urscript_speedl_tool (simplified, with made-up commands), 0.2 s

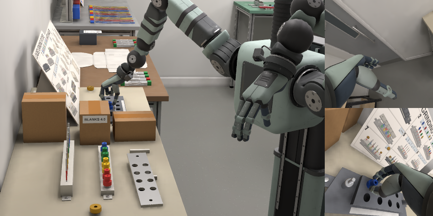R -176 664 1943, -1 100 -5, -97 0 24, 17, tips 12 21 105, 20 52 106, 5 51 105, -9 35 49. L 195 388 1009, 0 100 0, 72 0 69, 81, tips 13 10 103, 18 -89 104, 3 -89 105, -11 -90 102. Base. Camera 718, 1 33 94, 100 -4 0

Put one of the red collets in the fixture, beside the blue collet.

right: speedl(in_tool([0.000, 0.000, 0.000, 0.00, 0.00, 0.00]), a=5)
right: rq_move(164)
right: set_thumb([0.000, 0.000, 0.000])
right: set_index([0.001, 0.012, -0.001])
right: set_middle([0.000, 0.008, 0.000])
right: set_ring([0.000, -0.001, 0.017])
left: speedl(in_tool([0.000, 0.000, 0.000, 0.00, 0.00, 0.00]), a=5)
left: rq_move(0)
left: set_thumb([0.000, 0.000, 0.000])
left: set_index([0.000, 0.000, 0.000])
left: set_middle([0.000, 0.000, 0.000])
left: set_ring([0.000, 0.000, 0.000])
set_base([0.000, 0.000, 0.00])
